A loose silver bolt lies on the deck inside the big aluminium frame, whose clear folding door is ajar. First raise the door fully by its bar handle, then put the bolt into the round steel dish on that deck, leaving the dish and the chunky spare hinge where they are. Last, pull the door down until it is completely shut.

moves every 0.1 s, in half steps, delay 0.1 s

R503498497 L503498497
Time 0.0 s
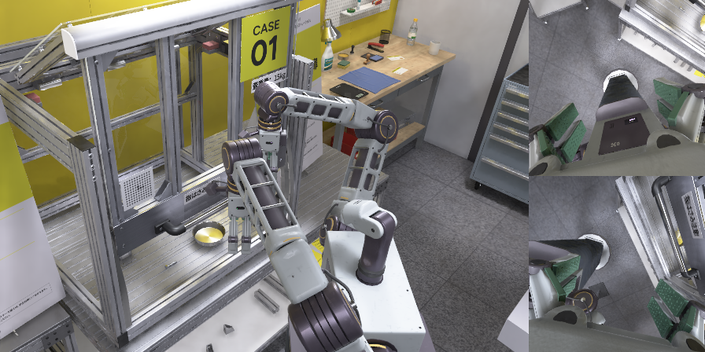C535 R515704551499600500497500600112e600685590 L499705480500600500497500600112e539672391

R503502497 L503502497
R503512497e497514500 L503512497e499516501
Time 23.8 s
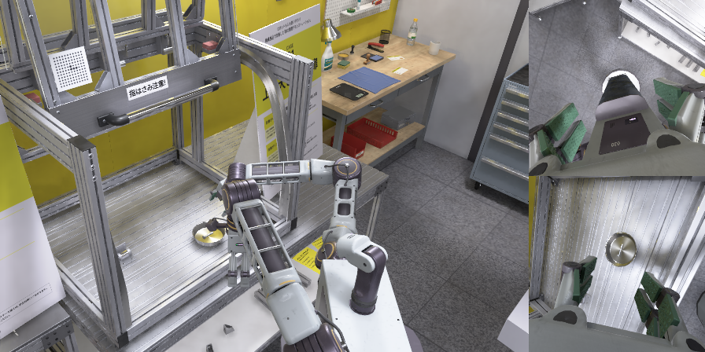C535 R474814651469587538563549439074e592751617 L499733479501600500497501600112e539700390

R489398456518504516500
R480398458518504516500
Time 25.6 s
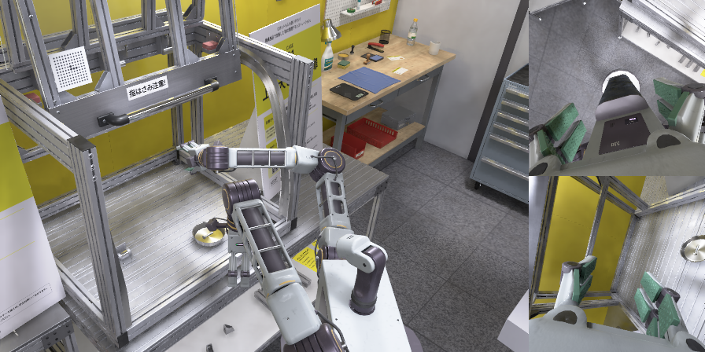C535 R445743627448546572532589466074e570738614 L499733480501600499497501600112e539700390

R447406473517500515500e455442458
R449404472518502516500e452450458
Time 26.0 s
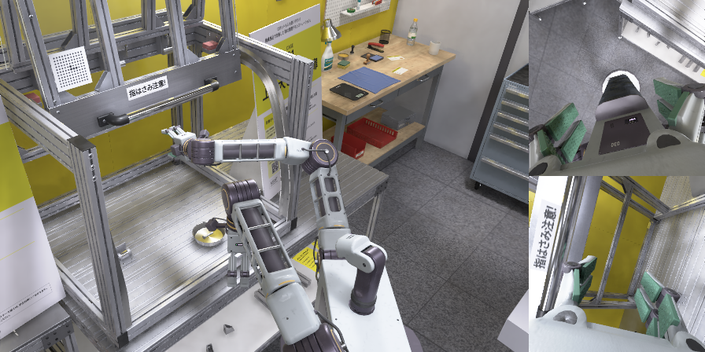C535 R433724622445532577522595477074e560725604 L499733480501600499497501600112e539700390

R448410483517500515500
R448424497515502513500e447478459
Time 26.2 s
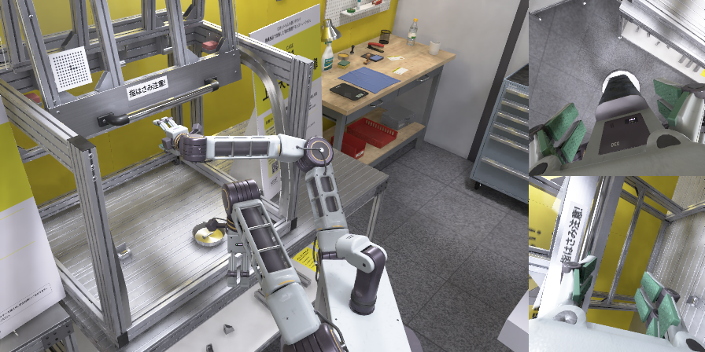C535 R427714619444524580517597483074e555719598 L499733480501600499497501600112e539700390

R450448517511502509500e447498476
R458476534505500506500
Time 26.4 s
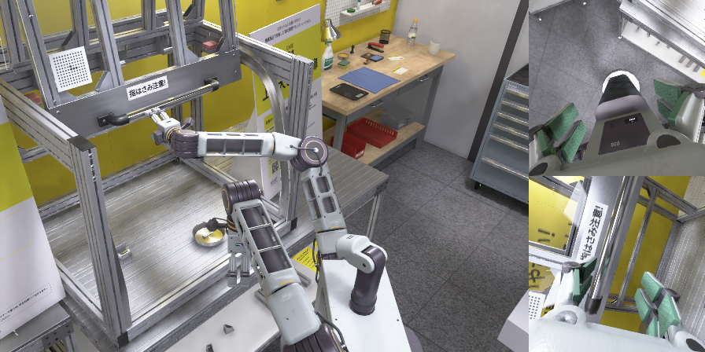C535 R422708618444519581514598487074e549716593 L499733479501600499497501600112e539700390

R468492544
R475498546503498503500
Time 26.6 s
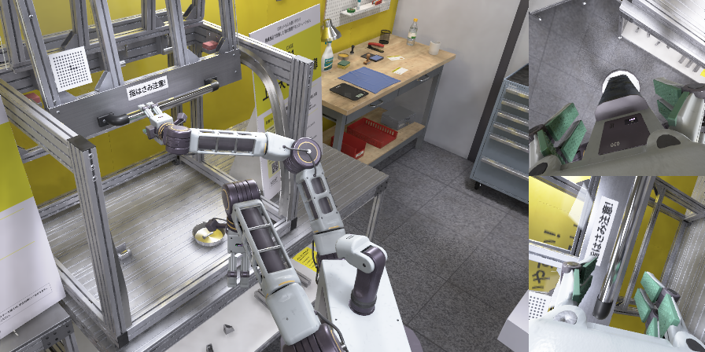C535 R415704622444515582511599489074e544717592 L498733479501600500497500600112e539700390

R477500543
R480500538
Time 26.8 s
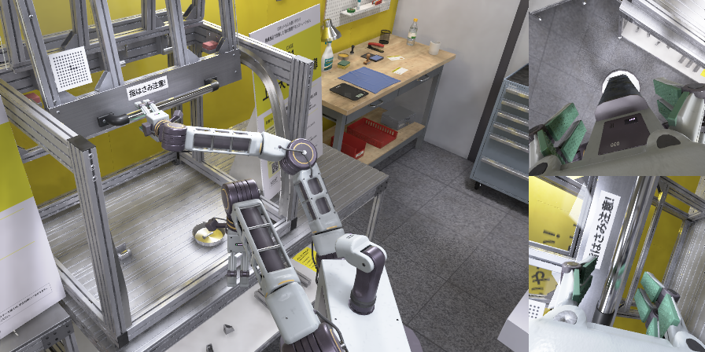C535 R411704627444514581510599490074e542718591 L498733480501600499497501600112e539700390

R488498525
R497498511
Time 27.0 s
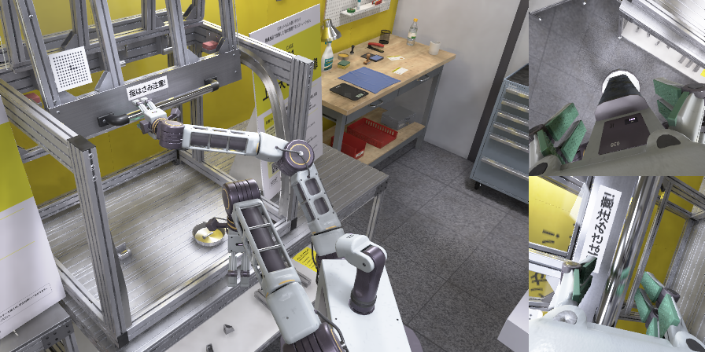C535 R409705631444514581510599490074e540719591 L499733480501600499497501600112e539700390

hold
hold
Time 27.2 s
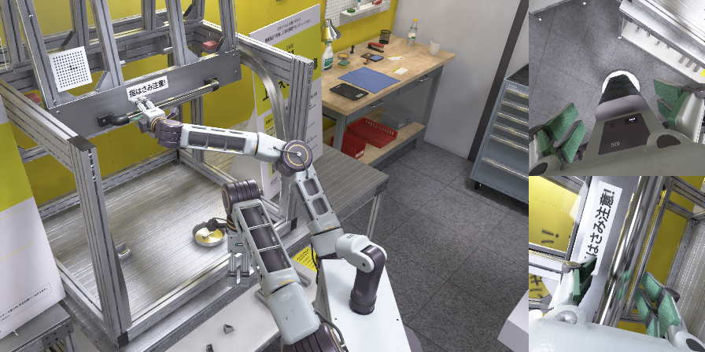C535 R408705633443514581510599490074e539719591 L499733480501600500497500600112e539700390

R507494499500500500460
R504496499500500500460
